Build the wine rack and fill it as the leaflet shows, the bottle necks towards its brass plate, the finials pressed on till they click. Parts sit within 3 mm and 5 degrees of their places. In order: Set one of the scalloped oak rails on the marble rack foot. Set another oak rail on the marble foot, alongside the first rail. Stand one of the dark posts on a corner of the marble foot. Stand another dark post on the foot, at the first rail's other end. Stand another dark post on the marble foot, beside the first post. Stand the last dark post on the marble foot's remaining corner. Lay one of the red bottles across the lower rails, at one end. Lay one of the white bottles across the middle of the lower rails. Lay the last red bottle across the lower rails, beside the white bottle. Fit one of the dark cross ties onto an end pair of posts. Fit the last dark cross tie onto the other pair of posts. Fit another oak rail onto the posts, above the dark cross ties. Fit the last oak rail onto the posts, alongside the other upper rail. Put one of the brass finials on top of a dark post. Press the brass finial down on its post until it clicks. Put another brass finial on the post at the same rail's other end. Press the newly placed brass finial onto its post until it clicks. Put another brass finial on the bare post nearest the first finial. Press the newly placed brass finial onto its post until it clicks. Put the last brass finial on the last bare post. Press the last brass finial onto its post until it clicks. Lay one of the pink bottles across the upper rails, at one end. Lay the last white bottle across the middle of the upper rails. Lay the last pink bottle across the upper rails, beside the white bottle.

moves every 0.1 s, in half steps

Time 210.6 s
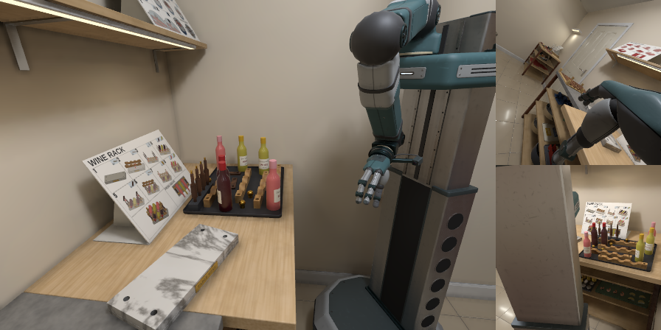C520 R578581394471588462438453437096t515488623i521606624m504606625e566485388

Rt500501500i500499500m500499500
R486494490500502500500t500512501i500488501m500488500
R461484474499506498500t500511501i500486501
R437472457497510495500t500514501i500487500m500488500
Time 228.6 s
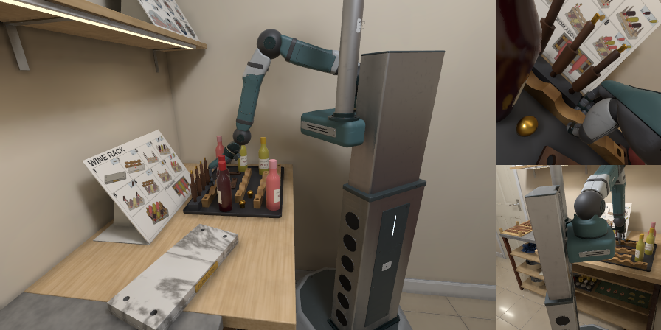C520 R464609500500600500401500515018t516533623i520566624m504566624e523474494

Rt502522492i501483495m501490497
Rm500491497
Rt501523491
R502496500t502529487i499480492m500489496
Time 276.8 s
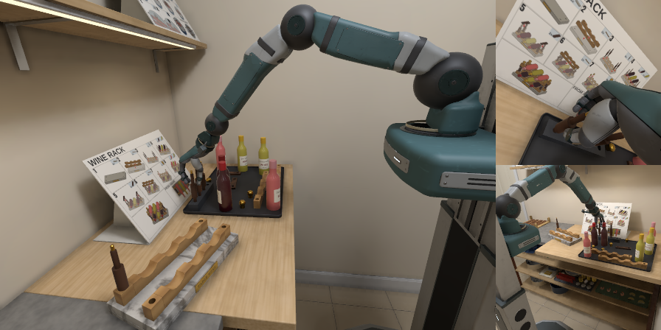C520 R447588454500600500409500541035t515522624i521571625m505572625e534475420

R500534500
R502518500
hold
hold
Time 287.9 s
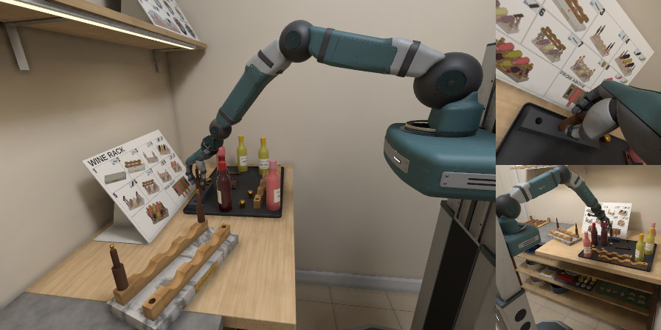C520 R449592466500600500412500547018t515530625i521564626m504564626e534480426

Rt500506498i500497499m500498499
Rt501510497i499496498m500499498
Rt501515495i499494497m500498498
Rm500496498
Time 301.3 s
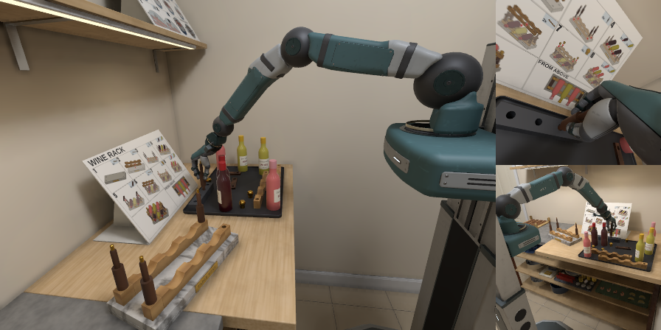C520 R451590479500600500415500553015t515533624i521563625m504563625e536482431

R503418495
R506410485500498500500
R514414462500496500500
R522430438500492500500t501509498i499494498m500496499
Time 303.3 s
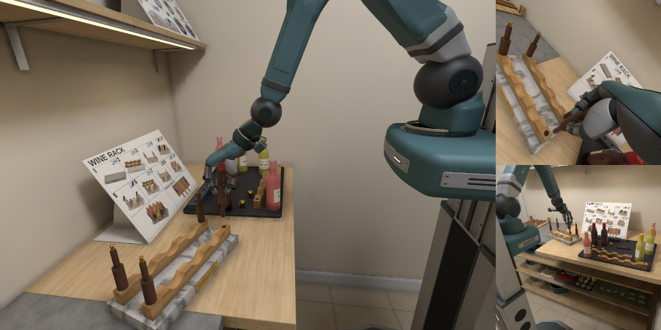C520 R480572400495600503401495510014t515533624i521563625m503563625e551442395

R500528494t500511497i499492497
R501510496500500500500
hold
hold
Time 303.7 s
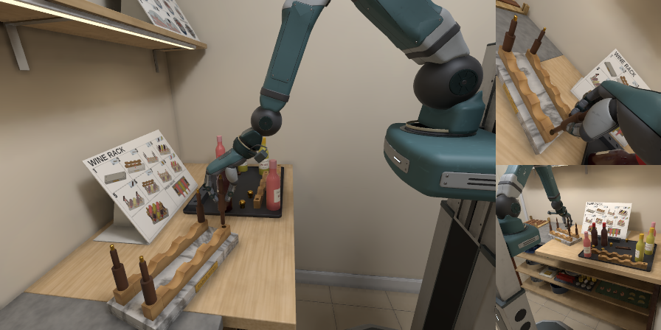C520 R480576399495600503401495509014t515533624i521562625m503562625e548445395

R501504502497504497500
R501510502495508497500
R500512502494506499500
R498510501
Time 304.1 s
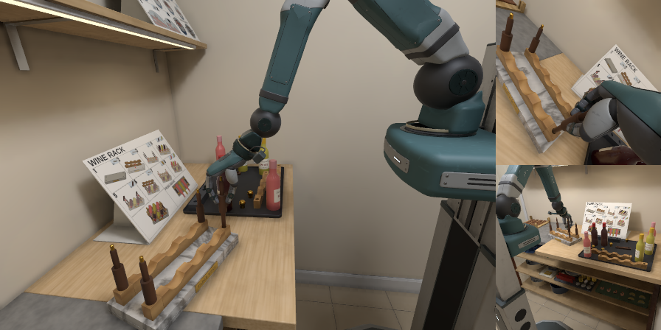C520 R480578400497600500401497513014t515533624i521562625m503562625e547446395

R500510502500500500500
R502512500
hold
hold
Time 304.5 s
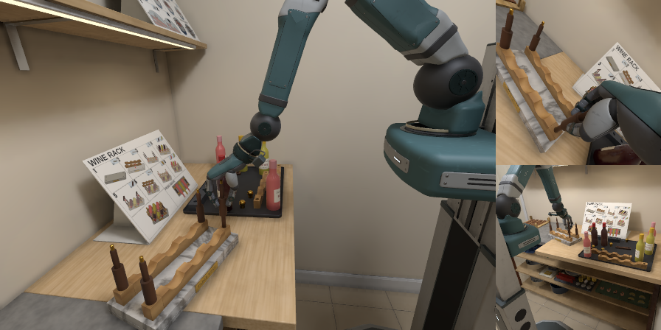C520 R480580400497600500401497513014t515533624i521562625m503562625e546447395

hold
R500512500
R500524500500500498500
R498528500
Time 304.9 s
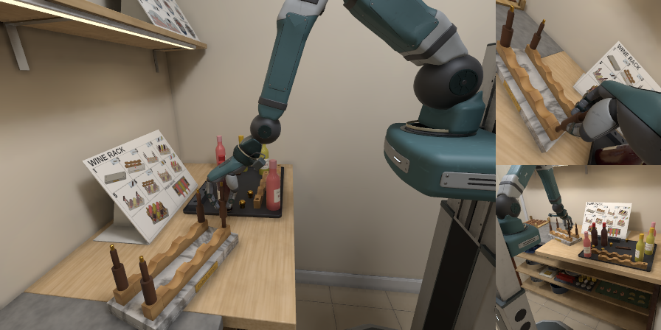C520 R480582400497600500401497513014t515533624i521562625m503562625e544449395

R500524500
R500520500
R500520500
R500522500
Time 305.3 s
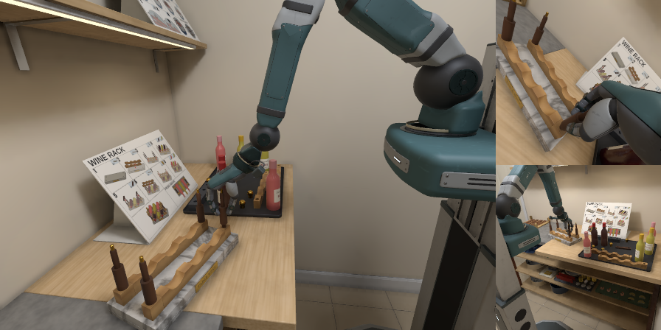C520 R480587400498600500401498513014t515533624i521562625m503562625e541452396

R500520500
R502512500
hold
hold
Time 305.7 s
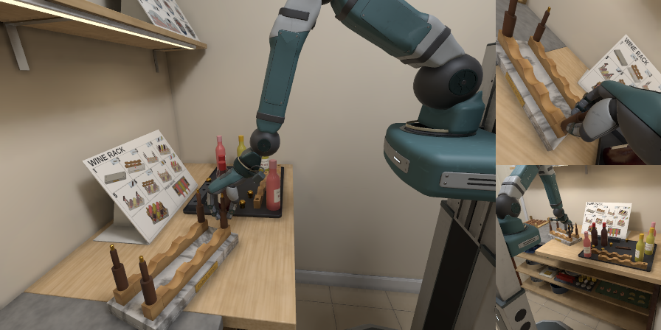C520 R480590400498600500401498513014t515533624i521562625m503562625e539455396

R500500500
Rt501509497i500495498m501497499
Rt500503500i500498500m500499500
Rt500499500i500501500m500501500
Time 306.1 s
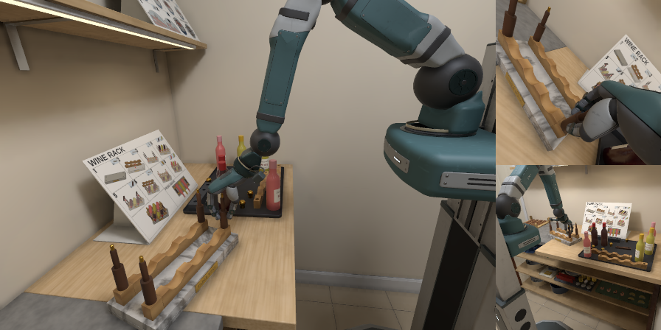C520 R480590400498600500401498513016t515532624i521563625m504563625e539455396

Rt500497500i500503500m500503500
Rt500495500i500505500m500505500
Rt500492500i500508500m500508500
Ri500505500m500505500
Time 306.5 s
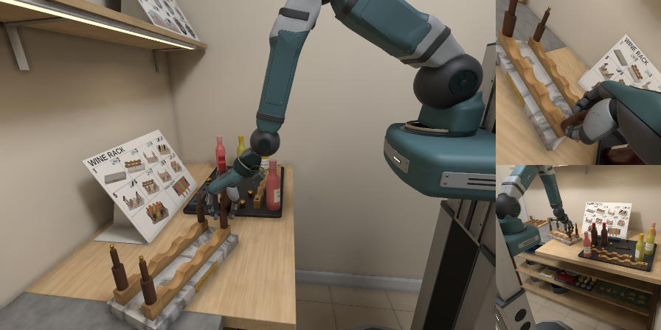C520 R480590400498600500401498513029t514526624i521569625m504569625e539455396

Rt501496500
hold
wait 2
R500472500
R500440500
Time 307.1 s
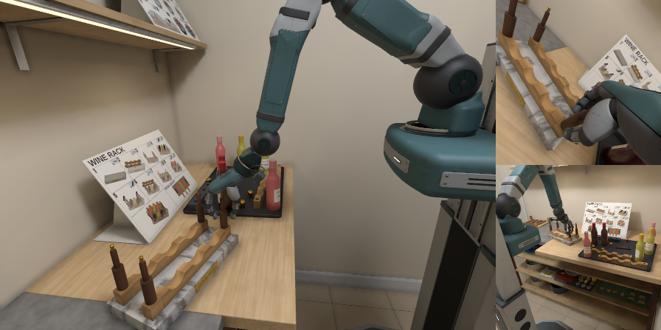C520 R480588400498600500401498513032t515523624i521570625m504570625e540453396

R500418500
R500412500
R500410500
R500412500
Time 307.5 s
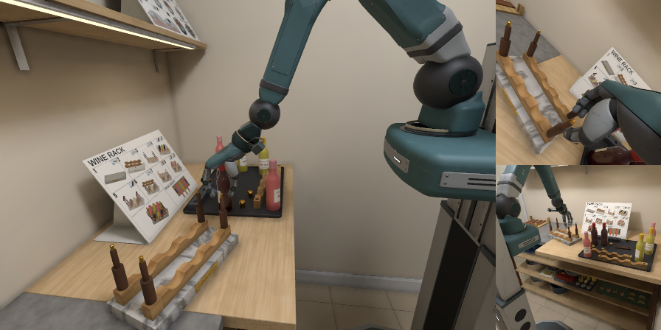C520 R480570400497600500401497513032t515523624i521570625m504570625e552441394

R500424500
R500442500
R500470500
hold
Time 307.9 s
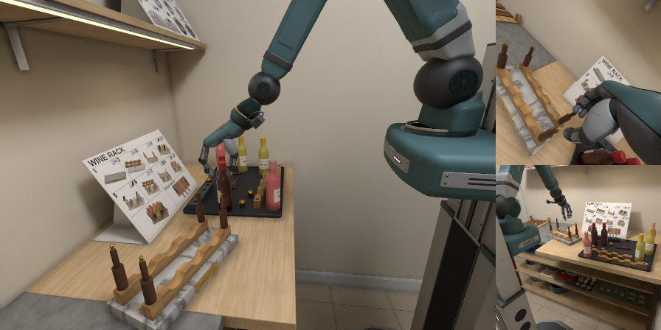C520 R480558400498600500401498513032t515523624i521570625m504570625e562434393

R498500500
hold
B500500499
B501500491
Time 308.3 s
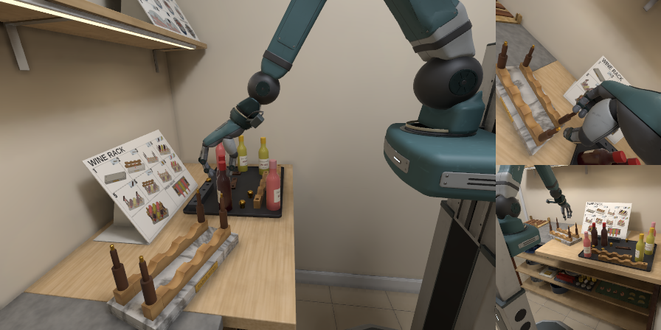C520 R480558400498600500401498513032t515523624i521570625m504570625e562434393

B503500477
R500500502 B506500460
R499500504 B508500446
B509499435
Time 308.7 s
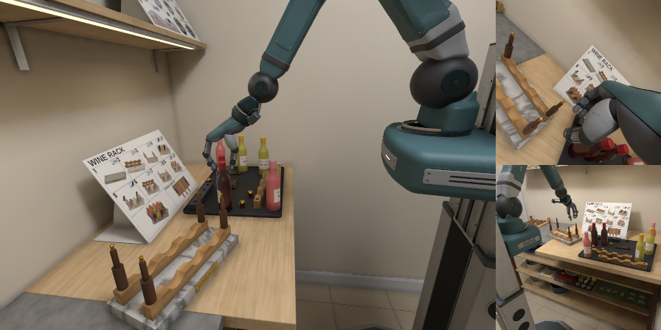C520 R480558415498600500403498523032t515523624i521570625m504570625e561434400

R500500502 B509499429
B509499429
B509499433
B509499441
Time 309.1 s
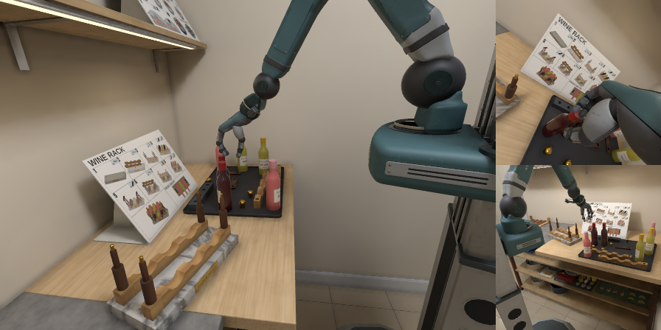C520 R486558444498600501409498542032t515523624i521570625m504570625e562434413

B507500452
B504500468
B502500484
R501498496
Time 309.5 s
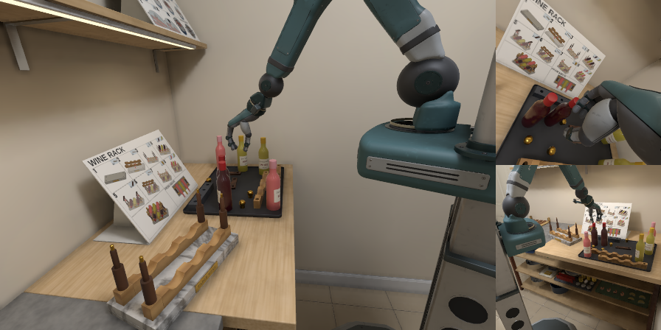C520 R491558459498600501414498551032t515523624i521570625m504570625e563434420

hold
hold
hold
R492502506494510507500t500490500i500510500m500510500
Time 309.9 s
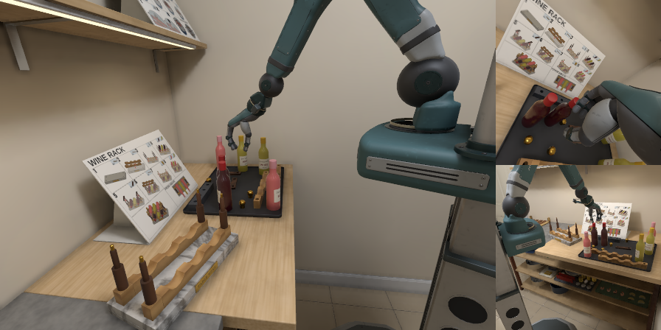C520 R491558458498600501414498551032t515523624i521570625m504570625e563434420

R484504512489520512500t500485500i500516500m500515500
R479506517486526515500
R479508517485528517500t500492500i500507500
R479506517485528517500
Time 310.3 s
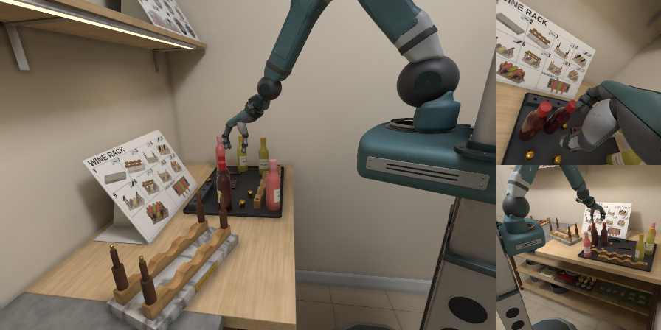C520 R487559461487599493425495566061t515509624i521585625m504585625e561437422

R481506518485526517500
R480506520485526519500
R480508520485526519500
R479508519485526519500
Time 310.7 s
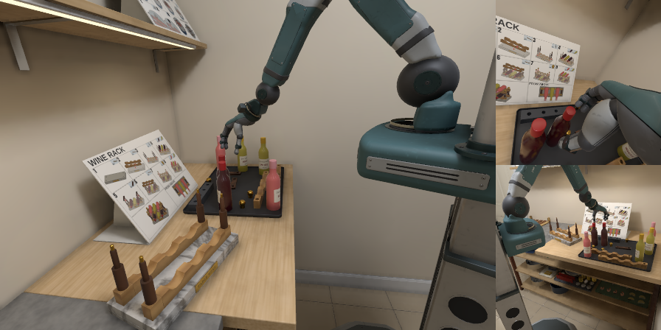C520 R482560464473595486440494580063t515508625i521586625m504585625e558439425

R479508519485526519500
R479508517483526518500
R481508518485524519500
R483508516485522519500
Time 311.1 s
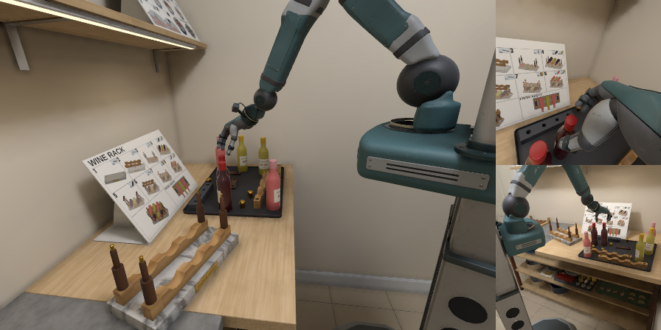C520 R477561468457588481456498590063t515508625i521586625m504585625e554443427

R484506514488518515500
R490502508494510509500
R497500503497504503500
hold
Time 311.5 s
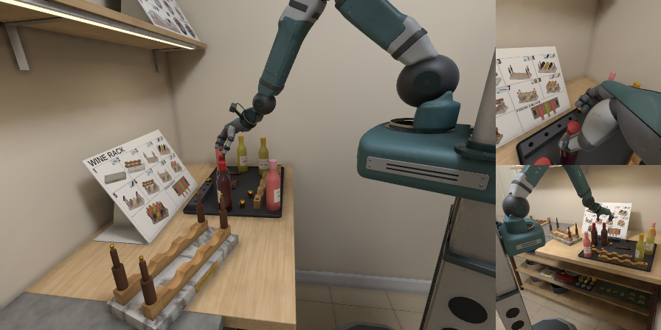C520 R474562470449584480464500593063t515508625i521586625m504585625e553445429

hold
hold
hold
R500526500
R498554500
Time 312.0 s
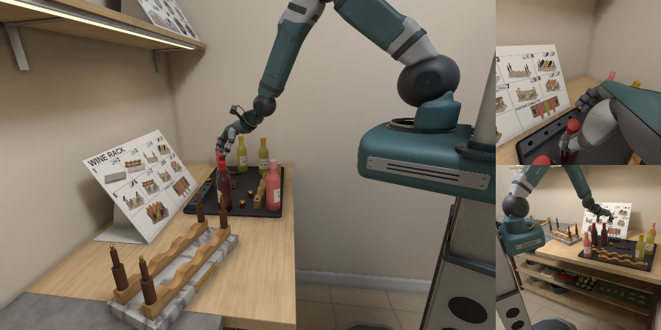C520 R474565470449584480464500593063t515508625i521586625m504585625e552446429

R498574500
R498578500
R502578500
R502580500
